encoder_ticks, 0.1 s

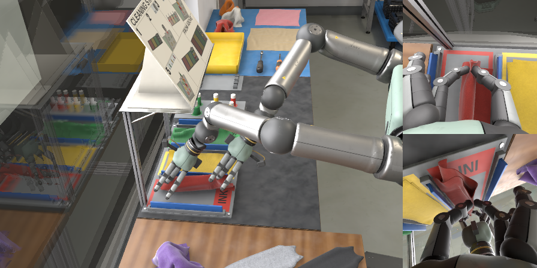R joints 111 4 -114 93 -42 -13 86, 630 142 90, 53 38 -76, -17 92 35, 0, tips 0 -3 143, 23 85 142, 0 14 147, -23 88 141. L joints 103 11 -120 60 -60 -13 -122, 810 178 62, 58 23 -78, 18 -97 -15, 1, tips 0 11 144, 23 -86 141, 0 -7 145, -23 -87 141. Torso joints 605. Base. Camera 257 1256 1097, 29 -76 -58, -95 -31 -7
3309,2097,746,3101,1569,1896,3023,0,0,-3,143,23,85,142,0,14,147,-23,88,141,3217,2176,688,2726,1367,1905,658,1,0,11,144,23,-86,141,0,-7,145,-23,-87,141,605,0,0,2048

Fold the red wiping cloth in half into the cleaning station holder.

3313,2099,749,3103,1566,1899,3024,0,0,-1,143,23,85,142,0,6,144,-23,92,137,3223,2191,695,2746,1374,1899,666,0,0,9,143,23,-85,141,0,-4,144,-23,-86,140,605,0,0,2048
